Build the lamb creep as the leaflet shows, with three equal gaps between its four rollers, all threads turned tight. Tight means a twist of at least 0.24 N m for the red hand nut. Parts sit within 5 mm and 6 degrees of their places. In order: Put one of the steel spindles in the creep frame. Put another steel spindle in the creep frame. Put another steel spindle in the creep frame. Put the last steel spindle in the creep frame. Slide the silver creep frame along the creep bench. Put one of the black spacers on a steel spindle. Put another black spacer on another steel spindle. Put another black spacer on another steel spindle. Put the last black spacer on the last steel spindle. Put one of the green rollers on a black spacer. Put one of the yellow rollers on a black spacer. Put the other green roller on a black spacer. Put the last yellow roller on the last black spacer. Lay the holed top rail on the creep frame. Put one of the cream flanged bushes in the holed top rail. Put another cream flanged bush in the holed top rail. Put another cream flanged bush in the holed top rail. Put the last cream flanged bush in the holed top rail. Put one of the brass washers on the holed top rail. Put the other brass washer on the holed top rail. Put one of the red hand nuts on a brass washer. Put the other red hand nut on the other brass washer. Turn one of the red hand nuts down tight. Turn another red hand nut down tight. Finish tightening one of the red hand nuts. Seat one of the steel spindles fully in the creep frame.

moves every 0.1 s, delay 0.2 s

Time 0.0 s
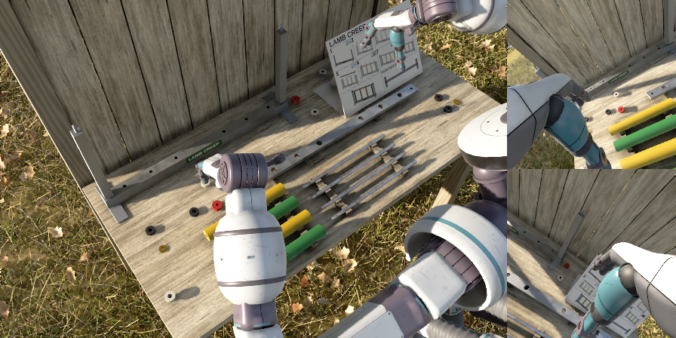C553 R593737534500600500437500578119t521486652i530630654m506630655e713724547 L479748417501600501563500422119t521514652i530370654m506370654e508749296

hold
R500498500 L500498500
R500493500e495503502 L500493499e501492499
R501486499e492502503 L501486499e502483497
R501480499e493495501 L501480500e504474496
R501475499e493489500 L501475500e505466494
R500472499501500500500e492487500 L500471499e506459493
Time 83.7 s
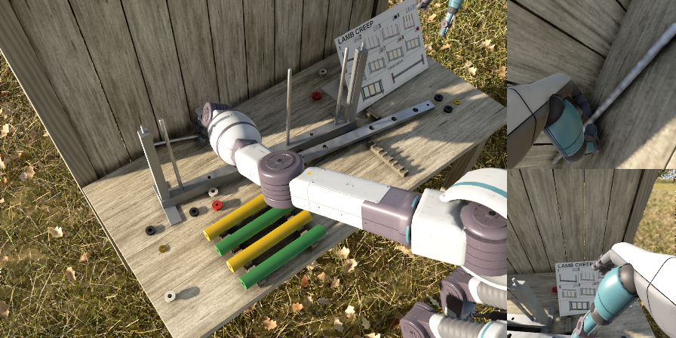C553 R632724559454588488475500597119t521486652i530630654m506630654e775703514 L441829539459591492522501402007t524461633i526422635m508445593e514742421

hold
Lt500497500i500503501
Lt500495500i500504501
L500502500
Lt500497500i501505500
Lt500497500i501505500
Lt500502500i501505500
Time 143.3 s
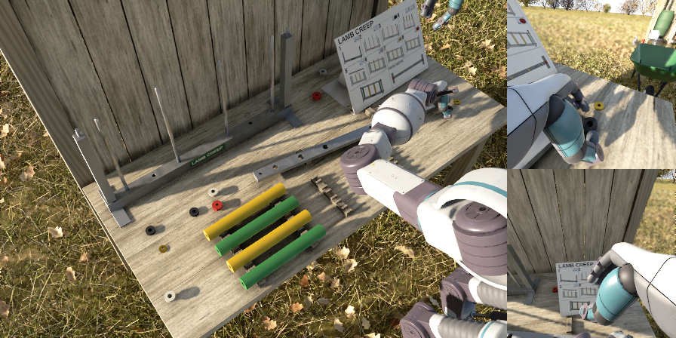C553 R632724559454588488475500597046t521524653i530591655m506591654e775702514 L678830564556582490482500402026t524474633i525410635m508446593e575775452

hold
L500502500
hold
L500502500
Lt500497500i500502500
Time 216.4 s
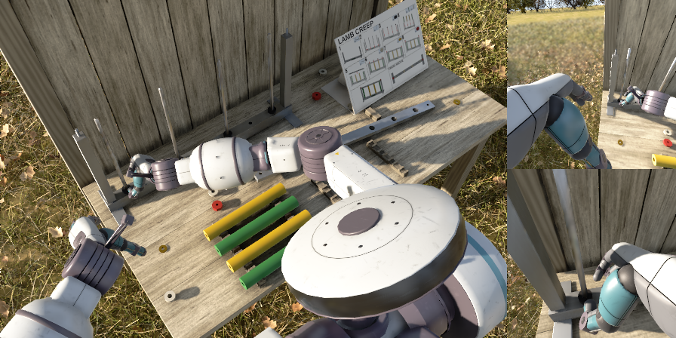C553 R393810471443582490482499598025t524526634i525590635m509554592e543744448 L416741381523588540587500450119t522513652i534372654m509370655e392703235

R505492502e506494504
R502496500
R501499500
hold
hold
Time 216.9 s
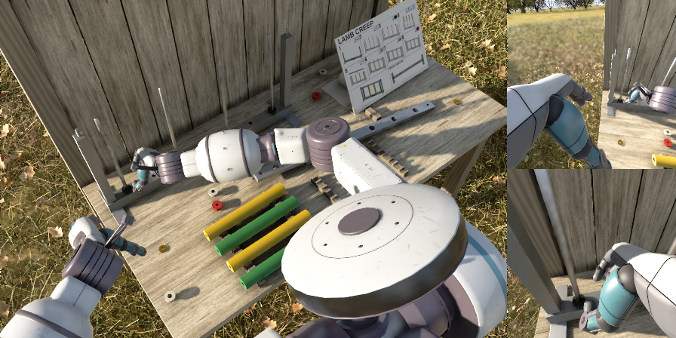C553 R396805471443582490482500598025t524526634i525590635m509554592e546742450 L416741381523588540587500450119t522513652i534372654m509370655e392703235

hold
R511494501
R524486501
R539476502500500499500e540486517
R549471502e548481519
R555468502500499498500e554479518
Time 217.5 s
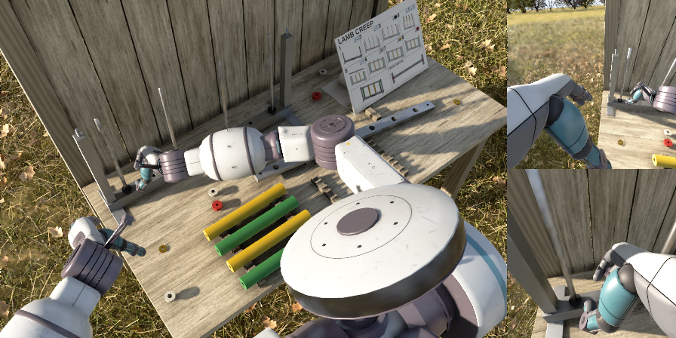C553 R402802472443582490482500598025t524526634i525590635m509554592e555740454 L415741381524588540587500450119t522513652i534372654m509370655e392703235

R556468502e555479515
R555468502e554478512
R555468502499500498500e554477509 L500500500
R555467501e554478505
R555467501500499498500e554478502
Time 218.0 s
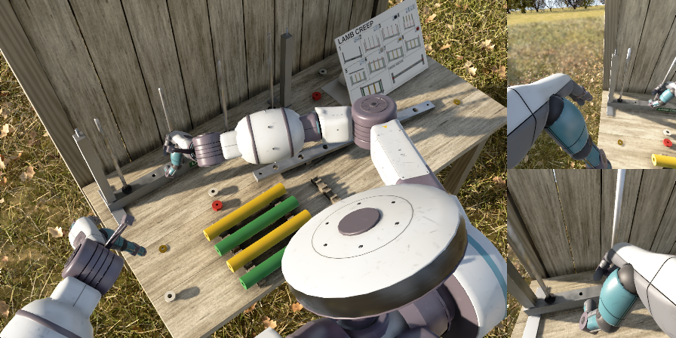C553 R433784474445583491482499598025t524526634i525590635m509554592e583729461 L416741381524588540587500450119t522513652i534372654m509370655e392703235

R556468502500499498500e554479499
R556469502e554477497
R555467502499500498500
R555468502
R555466502500499498500
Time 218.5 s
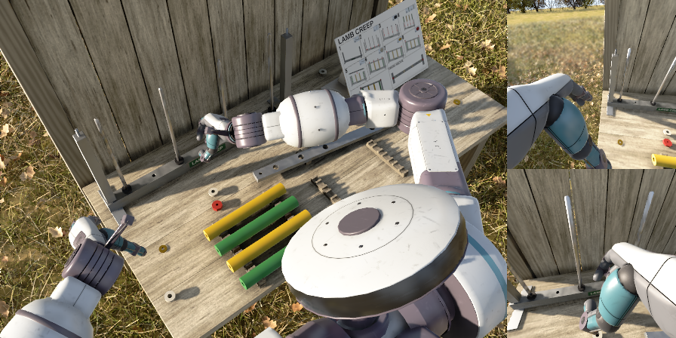C553 R459769475447584491482499598025t524526634i525590635m509554592e611719461 L416741381524588540587500450119t522513652i534372654m509370655e392704235

R556467502500499498500e552478484
R555467502500500498500
R555468502499500498500
R555468502499499498500
R556467502499499498500
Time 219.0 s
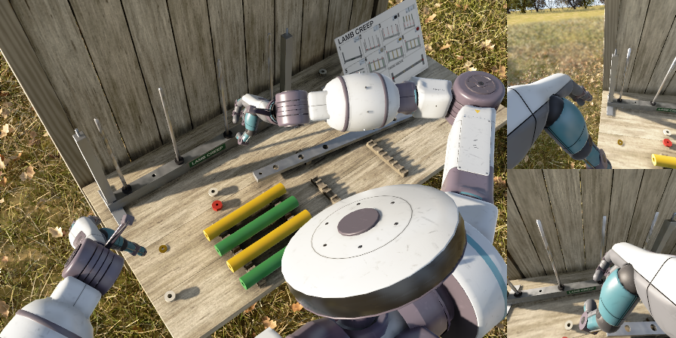C553 R490751476449586492482499598025t524526634i525590635m509554592e639710452 L416741381523588540587500450119t522513652i534372654m509370655e392704235

R555467502500500498500e549487470
R555467502500500498500e546487468
R555467502
R554469503500500498500
R547473502
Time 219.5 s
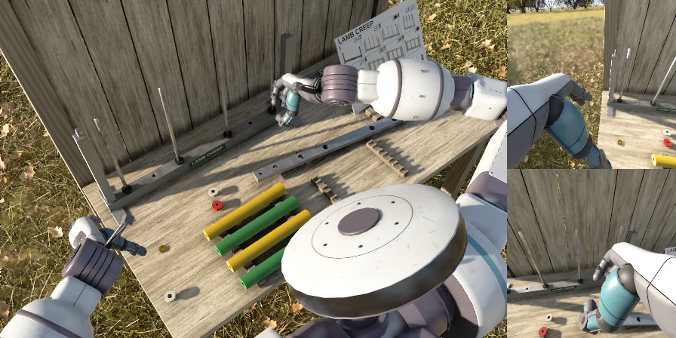C553 R516736478451587492482499598025t524526634i525590635m509554592e664704437 L416741381524588540587500450119t522513652i534372654m509370655e392703235

R537478501
R525484501499499499500
R516490502
R508496502
hold
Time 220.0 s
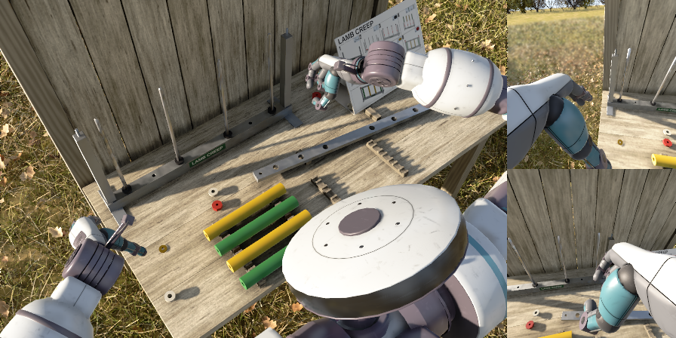C553 R537724479453588492482500598025t524526634i525590635m509554592e676703425 L416741381523588540587500450119t522513652i534372654m509370655e392703235

hold
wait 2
B499500500
B491501500
B476504500
B460506501
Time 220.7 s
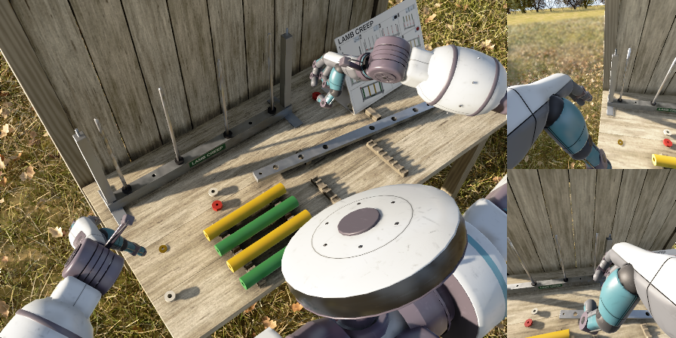C553 R538724479453588491482500598025t524526634i525590635m509554592e677703424 L416742381524589540587500450119t522513652i534372654m509370655e393703234

B450507501
B448507501
B454507500
B468505500
B486502500
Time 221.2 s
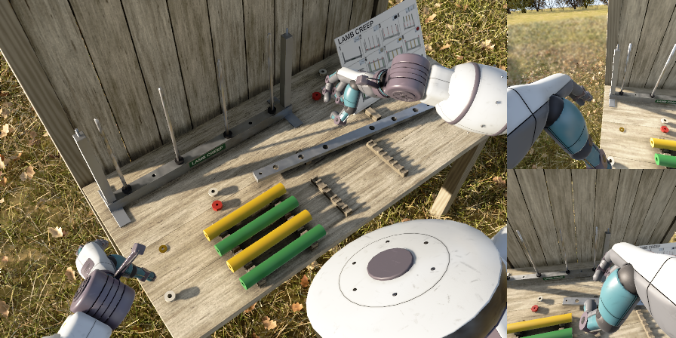C553 R549722455453588492482499598025t524526634i525590635m509554592e688703403 L428740358523588541587500450119t522513652i534372654m509370655e403703213

R496504506
hold
L499501503500500500500
hold
hold
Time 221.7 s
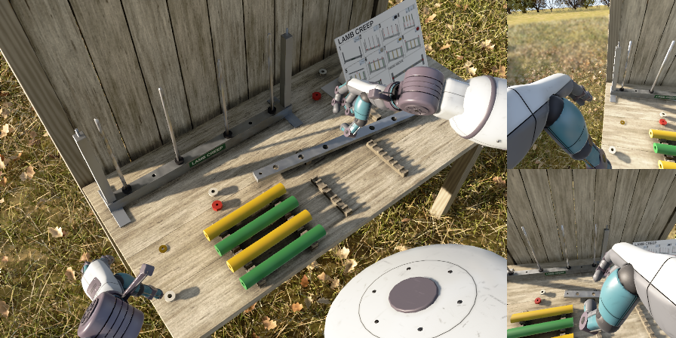C553 R549724455453588491482500598025t524526634i525590635m509554592e689703400 L428742357523589540587500450119t522513652i534372654m509370655e405703210

hold
hold
hold
hold
hold
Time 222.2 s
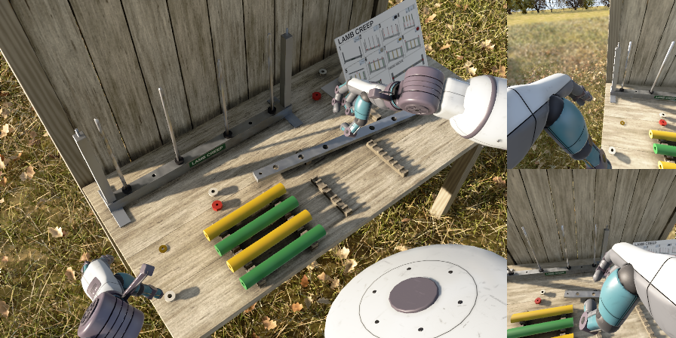C553 R550723454453588491482500598025t524526634i525590635m509554592e689703400 L428741356523588541587500450119t522513652i534372654m509370655e405703210

hold
hold
hold
hold
hold
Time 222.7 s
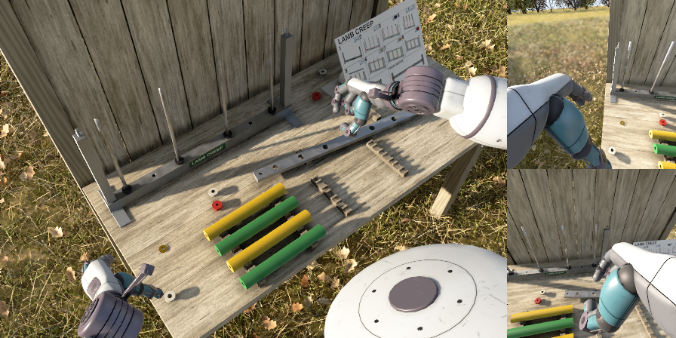C553 R550723454453588491482500598025t524526634i525590635m509554592e689703400 L428741356523588541587500450119t522513652i534372654m509370655e405703210

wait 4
Rt500499502i500502504m500500502
Rt501493510i500511513m499502516
Rt501478519i503525519m498521545
Rt501466516i504533513m499549556
Rt500469508i508526505m501563543
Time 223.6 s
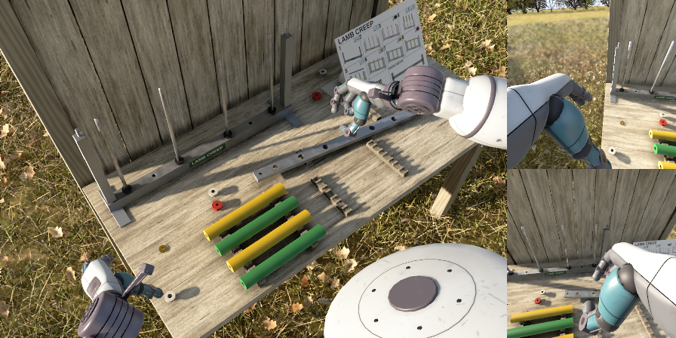C553 R550723454453588491482500598053t525512649i526610652m507562625e689703400 L428741356523588541587500450119t522513652i534372654m509370655e405703210

Rt497482501i507513500m502549519
Rt497493499i505505500m502531503
Rt497497499m501516499
hold
hold
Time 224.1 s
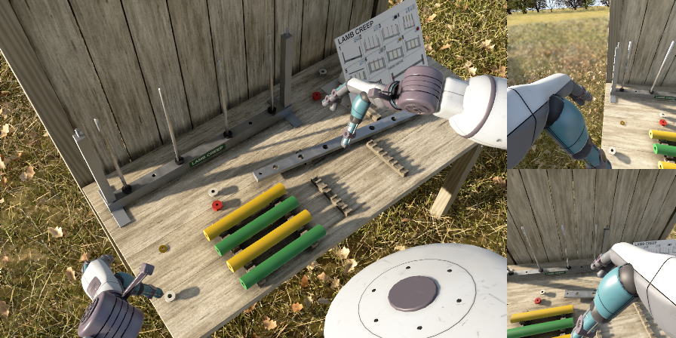C553 R550723454453588491482500598119t522487652i534630654m509626655e689703400 L428741356523588541587500450119t522513652i534372654m509370655e405703210

R493510498502499499500t500501500i500499500m500499500
R484522495504497497500t500505501i500495500m500495500
R474536491506495495500t500508501i500493500m500492500
R468544489508494495500t500510501i500493499m500490500
R466551485509493494500t500510500i500495498m500489500
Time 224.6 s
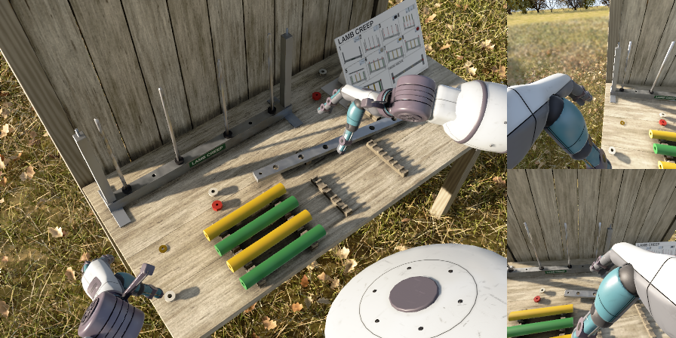C553 R544731452457590494478496597112t521491653i533621656m509625654e686704404 L429741356523588541587500451119t522513652i534372654m509370655e405703210

R468551482509493494500t500511500i500494499m500489500
R470551478509493494500t500511500i500492500m500489500e474511522
R473551475509494494500t500511500i500490500m500489500e474513521
R476550471509494494500t500511500i500489500m500489500e473516520
R479550468509493494500t500511500i500489500m500489500e472520518
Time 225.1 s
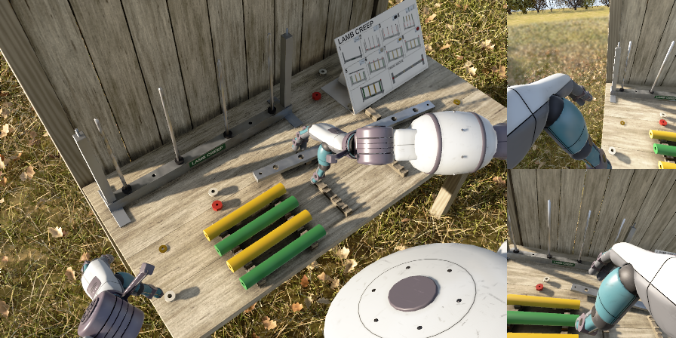C553 R527761441468595506464482592077t522509653i533608655m509606654e673710415 L428741356523588541587500451119t522513652i534372654m509370655e405703210

R483549464509493494500t500511500i500489500m500490500e472521517
R487546460508494495500t500503500i500495500m500495500e472522515
R491545457508494495500t500502500i500495500m500497500
R493543455508494494500t500502500
R494543454507494494500t500501500i500499500
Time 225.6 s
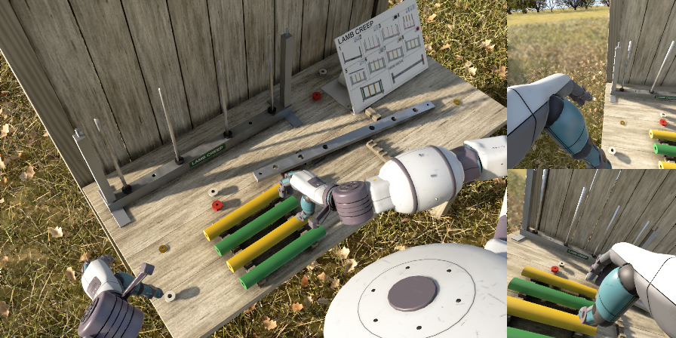C553 R521783423475596516453474584057t522519653i533597655m509596654e658722423 L428741356523588541587500451119t522513652i534372654m509370655e405703210

R494543457507495495500t500505500i500497500m500496500e466533509
R495541468505496496500t500502500i500499500m500499500
R495536482503497497500t500503500i500498500m500499500
R496527494t500499500i500501500m500502500
R497518500t500499500
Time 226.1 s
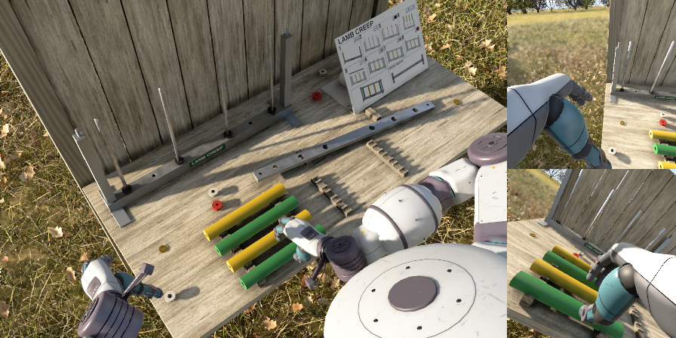C553 R518806405481595525444469577050t522523653i533593655m509593654e644738426 L428741356523588541587500450119t522513652i534372654m509370655e405703210

R498509502500500500500
hold
hold
hold
hold
hold
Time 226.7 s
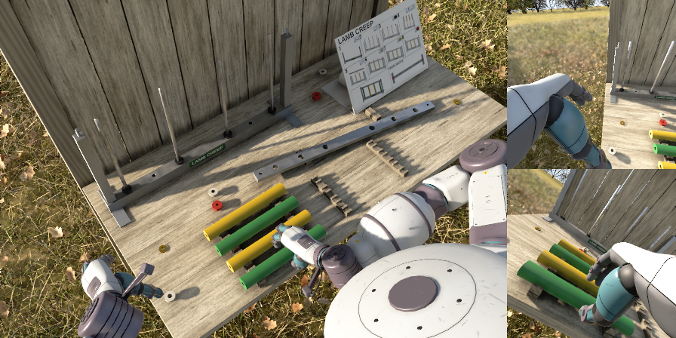C553 R517809405481595525444469576052t522521653i533594655m509594654e642741426 L428741356523588541587500450119t522513652i534372654m509370655e405703210

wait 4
R500502500
R499510502e498501501
R497519505e496504501
R496524507e496508499
R496526506e496510498
R497521505e496508499
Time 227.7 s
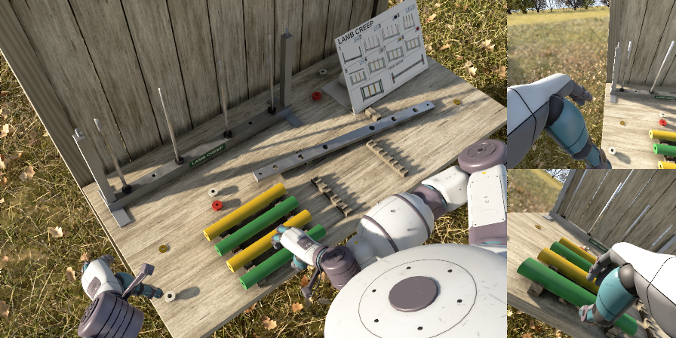C553 R516814407481595525444469576052t522521653i533594655m509594654e641742426 L428741356523588541587500451119t522513652i534372654m509370655e405703210

R498515503
R499507502
hold
hold
hold
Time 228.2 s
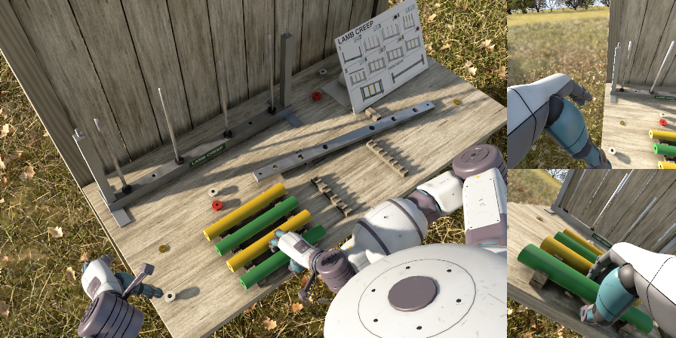C553 R515822409481595525444469576052t522521653i533594655m509594654e640745425 L428741356523588541587500450119t522513652i534372654m509370655e405703210

hold
Rt500501500i500499500m500499500
Rt500505500i500495500m500496500
Rm500495500
Rt500505500i500495500m500495500
Rt500504500i500495500m500495500
Rt500504500i500495500m500495500
Rt500504500i501500500m501500500
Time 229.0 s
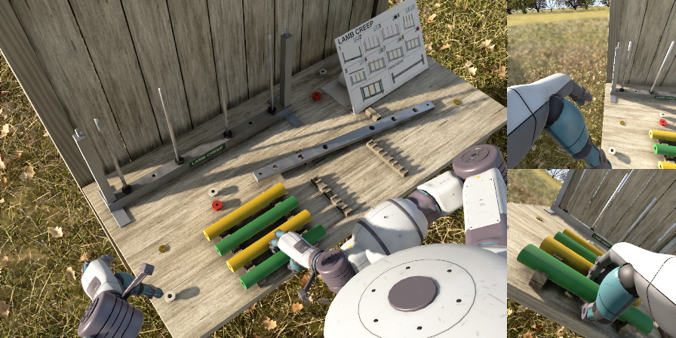C553 R515822409481595525444469576041t522527653i533589655m509589654e640745425 L428741356523588541587500450119t522513652i534372654m509370655e405703210

Rt500504500i500501500m500501500
Rt500504500
Rt499504500
Rt499504500
Rt500501500
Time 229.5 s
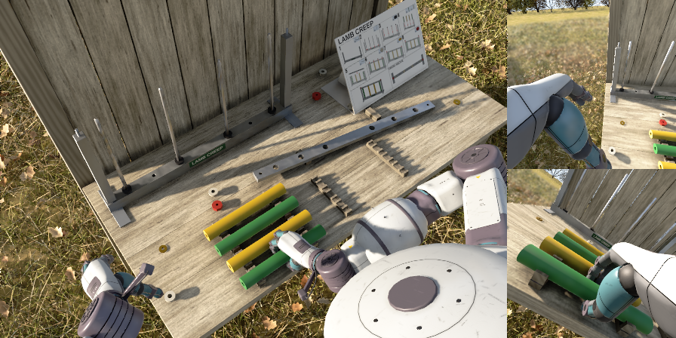C553 R515822409481595525444469576036t521533653i533589655m509589655e640745425 L428741356523588541587500450119t522513652i534372654m509370655e405703210

Rt501507498i500494499m500495499
Rt502516495i499489497m500491497
R500499500t502526492i499485497m499486496
R499489500
R498474501i499486497
R490458507499500503500m500488496e502481505
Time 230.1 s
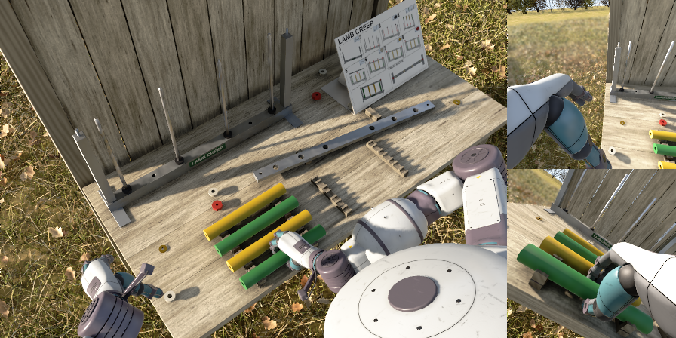C553 R515822409481595525444469577032t522535653i534587655m509587654e640745426 L428741356523588541587500450119t522513652i534372654m509370655e405703210

R481448514497501506500e499475508
R469447523496502509500e494476509
R461454529495502511500e489483508
R456459532494502513500e486487508
R455461533494503513500e484490508
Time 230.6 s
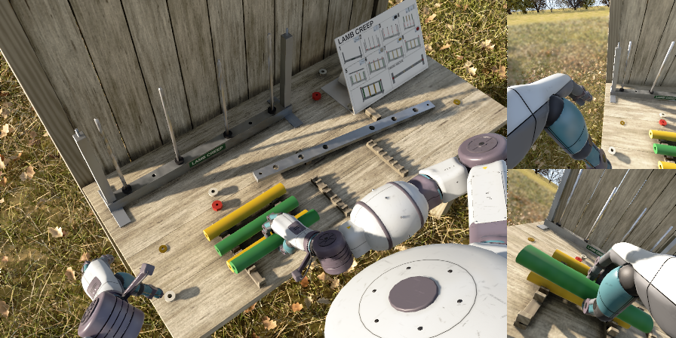C553 R505799415473594521448467579031t521535653i534587655m509587654e638734429 L428741356523588541587500450119t522513652i534372654m509370655e405703210

R455461533494503513500e481493507
R455462533494503514500e481493507
R455463532494503514500e479495507
R455461533495503514500e476497506
R455462532495503514500t504525492e475498506
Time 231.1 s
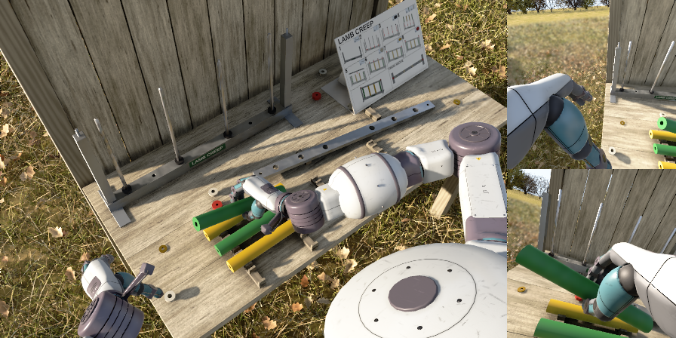C553 R478777433451586511460467586031t521535653i534587655m509587654e628730433 L428741356523588541587500451119t522513652i534372654m509370655e405703210

R456462531495503514500e473500505
R456460530494503515500e473499505
R455460529494503515500e470501504
R455459528494503515500e468502503
R455459527494503515500e466503502
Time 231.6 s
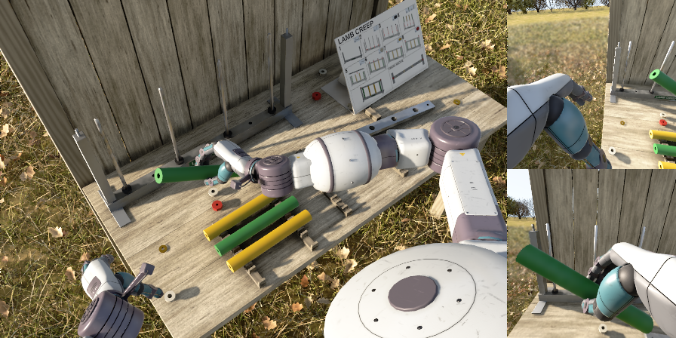C553 R457758447434575505471468590031t522535653i534587655m509587654e614729436 L428741356523588541587500451119t522513652i534372654m509370655e405703210

R456458525493504516500e464504501
R456458524493504516500e462505500
R456456523493504517500e460504499
R456455521493504517500e458505497
R457454519493504517500e456506495
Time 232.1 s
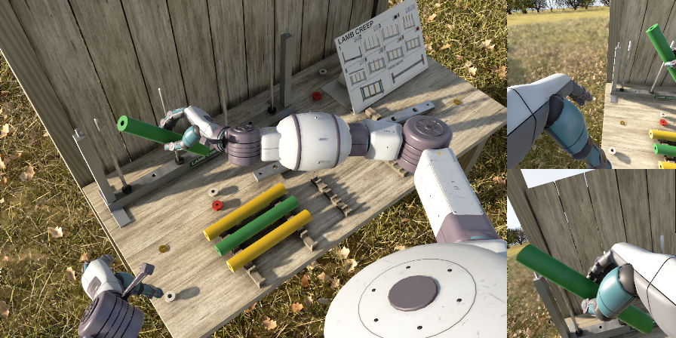C553 R433736459417555500484475595031t522535653i534587655m509587654e595729436 L428741356523588541587500451119t522513652i534372654m509370655e405703210

R457454517493504517500e453507492
R457454516493505518500e451505490
R457453514493505518500e448504488
R457454514492505518500e446503485
R457454514492504518500e443500482
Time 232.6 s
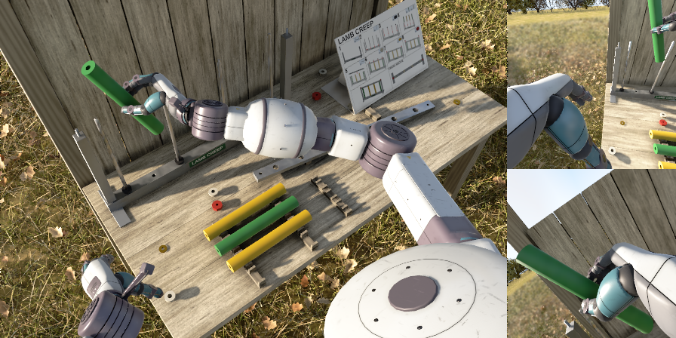C553 R408707469403525500496487599031t522535653i534587655m509587654e571730432 L428741356523588541587500451119t522513652i534372654m509370655e405703210

R461460512493504516500e447498480
R468470510495504513500e455499481
R479488506497503509500e469504485
R489504504498502505500e484510490
R497509502e494510495
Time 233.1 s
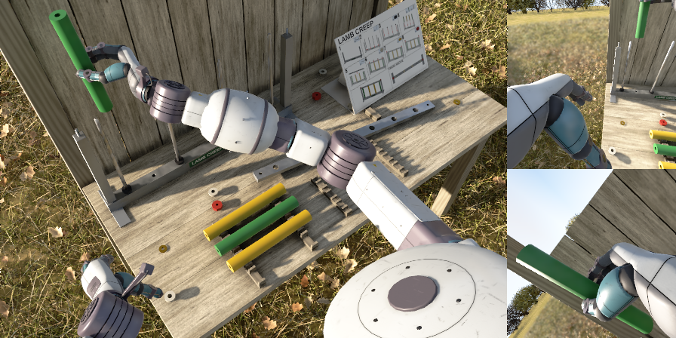C553 R390689474400502503503499600031t522535653i534587655m509587654e548729423 L428741356523588541587500451119t522513652i534372654m509370655e405703210

R500506501500501501500e498506498
R500500499
hold
hold
hold
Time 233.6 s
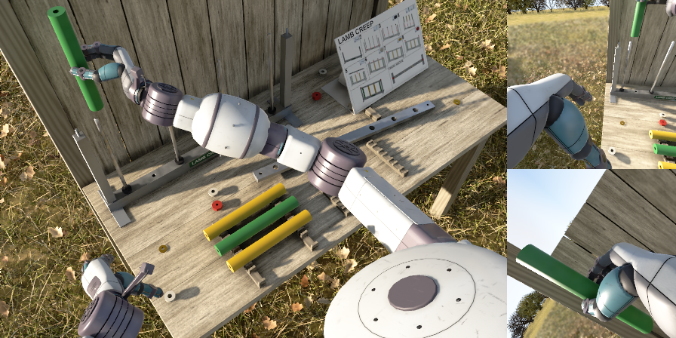C553 R389691475400500504504500600031t522535653i534587655m509587654e546731422 L428741356523588541587500450119t522513652i534372654m509370655e405703210

hold
hold
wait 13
Rt505525492i498486496
hold
hold
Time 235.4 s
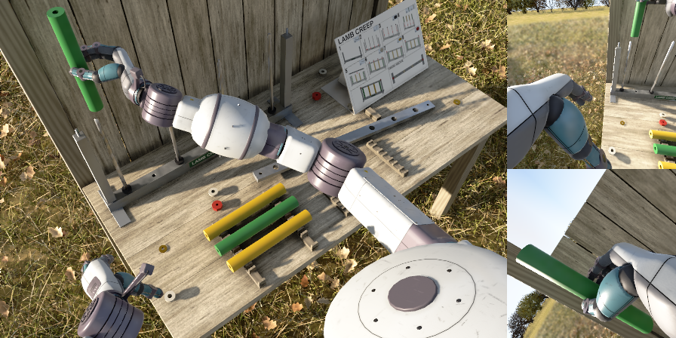C553 R389691475400500504504500600031t522535653i534587655m509587654e546731422 L428741356523588541587500450119t522513652i534372654m509370655e405703210

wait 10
Rt503524493
R500500499
R500501497
R500502496
R501502495
R501502495
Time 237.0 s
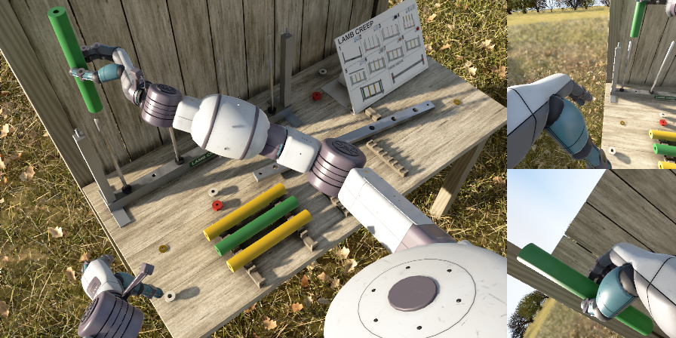C553 R389692474400500504504500600031t523535653i534587654m509587654e546732422 L428741356523588541587500450119t522513652i534372654m509370655e405703210

R500503495
R500503496
R500503495
R501503495
R501503495
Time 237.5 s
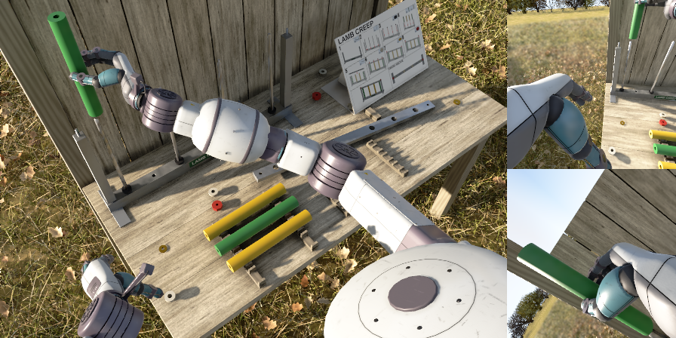C553 R389693472400500504504500600031t523535653i534587654m509587654e547734422 L428741356523588541587500450119t522513652i534372654m509370655e405703210

R501502496
R500502496
R499502496
R499502498
R499502500
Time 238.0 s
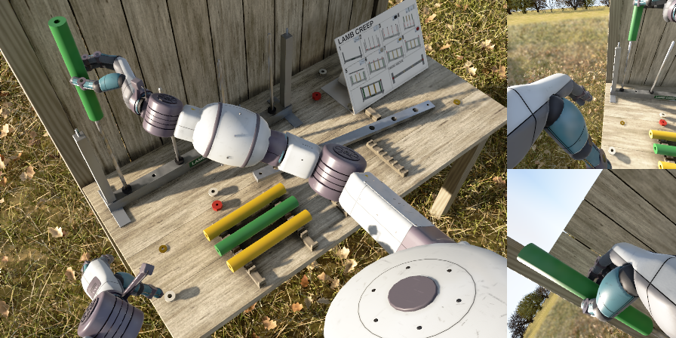C553 R389695470400500504504500600031t523535653i534587654m509587654e547736421 L428741356523588541587500450119t522513652i534372654m509370655e405703210

R498503501
R498504501
R498504502e499499500
R499504501e500499500
R500503500e500501500
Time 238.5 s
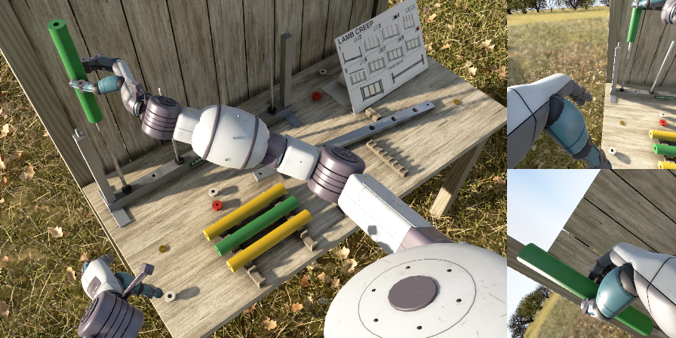C553 R388697470400500504504500600031t523535653i534587654m509587654e546737421 L428741356523588541587500450119t522513652i534372654m509370655e405703210

R501503498501500500500e501503500
R501504498
R500502498501500500500t502525493i498487497
R500503498501500500500
R500502498
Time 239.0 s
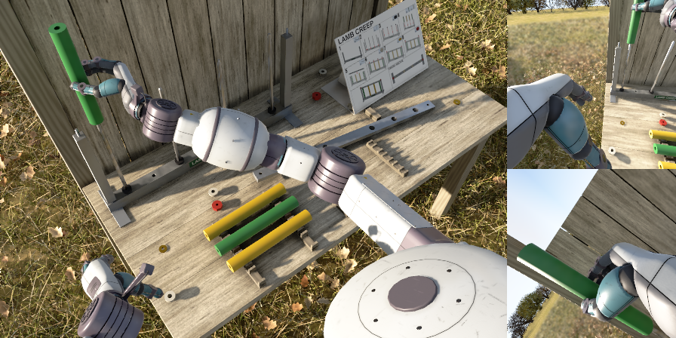C553 R388698470400500504504499600031t523535653i534587654m509587654e547738421 L428741356523588541587500450119t522513652i534372654m509370655e405703210

R501501499
hold
hold
hold
hold
R500510500
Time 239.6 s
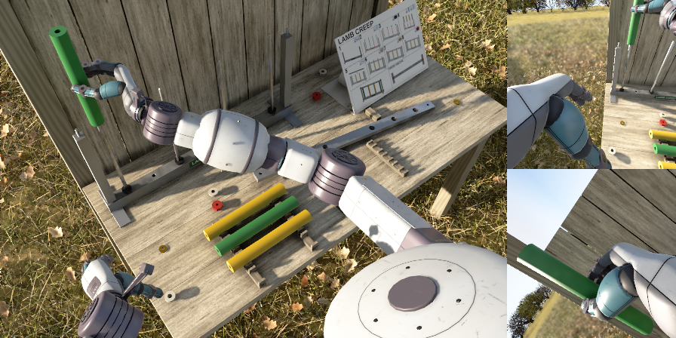C553 R388699469400500504504498600031t522535653i533587655m509587654e547739421 L428741356523588541587500450119t522513652i534372654m509370655e405703210

R500523500e502514496
R500540500e503524493
R500548500e504529491
R500555500e503533488
R500554500e502533486
R501554500e501532484
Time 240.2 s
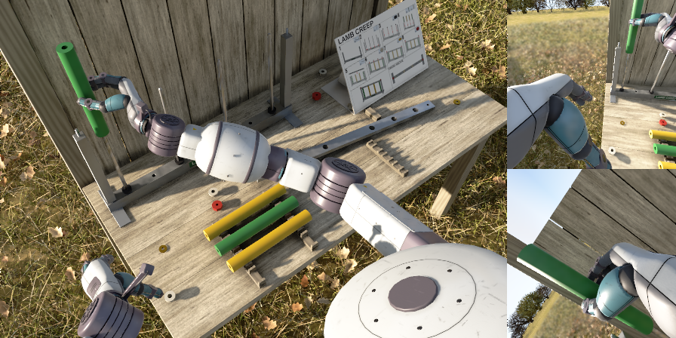C553 R388717469400500504504498600031t522535653i533587655m509587654e549751417 L428741356523588541587500450119t522513652i534372654m509370655e405703210

R501554500e501531483
R500553500e498532480
R500554499e494538473
R500555499e492539468
R500554500e488538463
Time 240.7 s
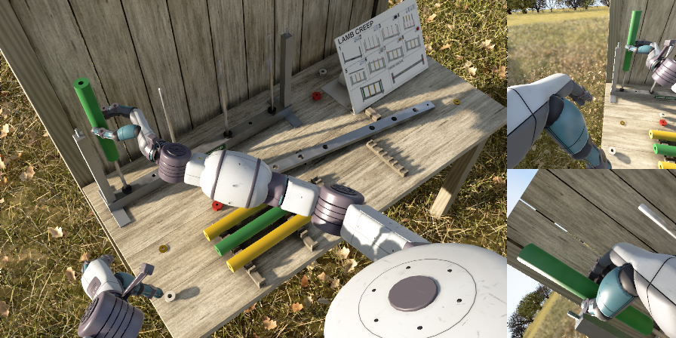C553 R388745469400500504504498600031t522535653i533587655m509587654e548768407 L428741356523588541587500451119t522513652i534372654m509370655e405703210

R501553500e486534461
R501552500
R501542500e487519470
R500532499e491511481
R500519500e495505492
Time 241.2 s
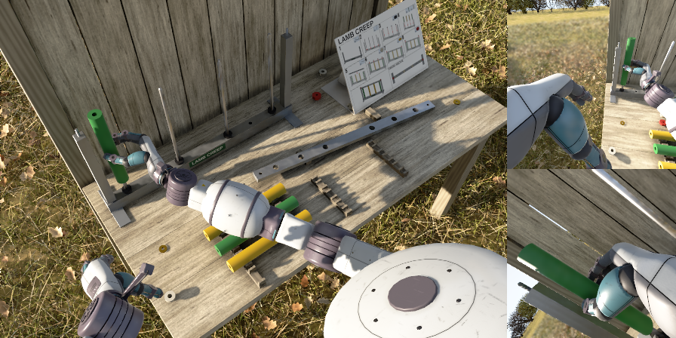C553 R388774469400500503503498600031t522535653i533587655m509587654e542783389 L428741356523588541587500451119t522513652i534372654m509370655e405703210

R500510500e499501498
R500503500e500499501
Re500499501
hold
hold
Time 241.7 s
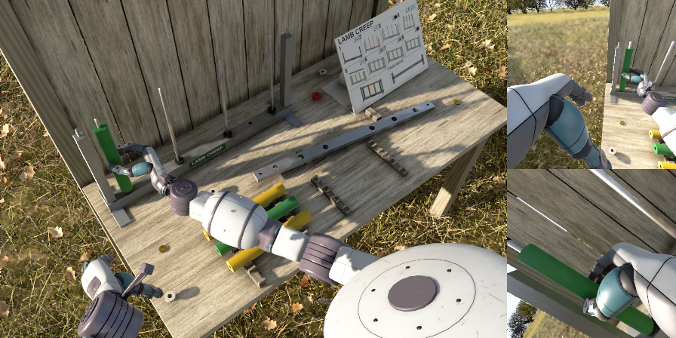C553 R388780469400500504504498600031t522535653i533587655m509587654e541784387 L428741356523588541587500450119t522513652i534372654m509370655e405703210

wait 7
Rt502519495i500490498m499491497 Lt499493502i500502501m500502500
Rt500506498i500497499m500497499 Lt499489502i500505501m500505500
R501500500t500499500i500501500m500501500 Lt500487501i500508500m500508500
Lt500488500i500510500m500510500
Ri500501500m500501500 Lt500491500i500509500m500511500
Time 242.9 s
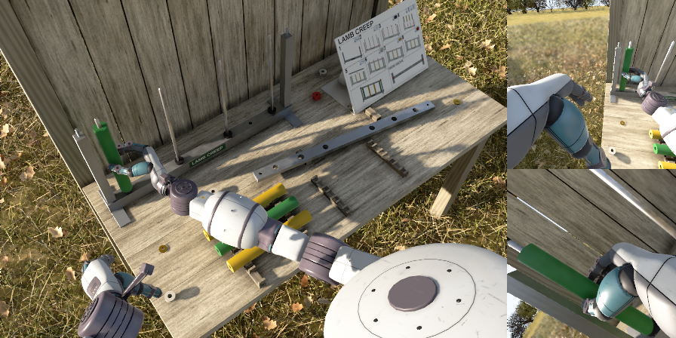C553 R388780469400500504504498600034t522533653i533588655m509587654e541784387 L428741356523588541587500450107t521503654i533378655m509374655e405703210

Rt501500500i500501500m500501500 Lt500491500i500510500m500511500
Rt501498500i500503500m500503500 Lt500490500i500510500m500511500
Rt500491500i500507500m500507500 Lt500489500i500509500m500511500
Rt500489500 Lt500490500i500509500m500511500
Rt499492500i500503500m500503500 Lt500491500i500510500m500511500
